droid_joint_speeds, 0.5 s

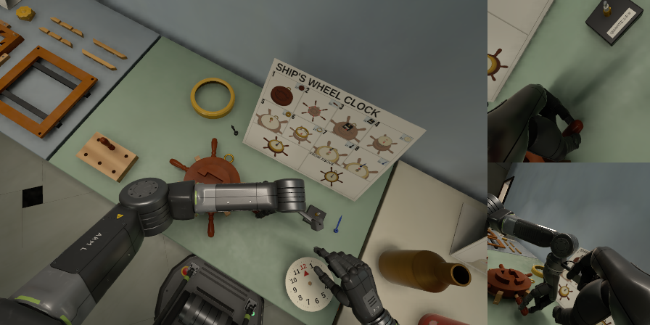R joints 40 73 -77 121 32 17 39, 356 -128 198, 23 71 -67, 52 49 70, 29, tips 15 16 124, 15 77 126, 6 44 74, -10 40 66, -22 39 60. L joints 51 9 -68 76 41 -99 49, 417 33 39, -55 23 -80, -82 1 57, 7, tips 16 -31 124, 16 -61 125, 7 -45 63, -10 -43 56, -22 -42 51. Torso joints 377. Base. Camera 285 68 788, 30 11 -95, 49 -87 6

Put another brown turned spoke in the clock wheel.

[0.00, 0.00, 0.00, 0.00, 0.00, 0.00, 0.00, 0.70, 0.000, 0.000, 0.000, 0.000, 0.000, 0.000, 0.000, 0.000, 0.000, 0.000, 0.000, 0.000, 0.000, 0.000, 0.000, -0.01, 0.07, 0.01, 0.05, 0.00, -0.01, -0.02, 1.00, 0.000, 0.000, 0.000, 0.000, 0.000, 0.000, 0.000, 0.000, 0.000, 0.000, 0.000, 0.000, 0.000, 0.000, 0.000, 0.000, 0.000, 0.000, 0.000]
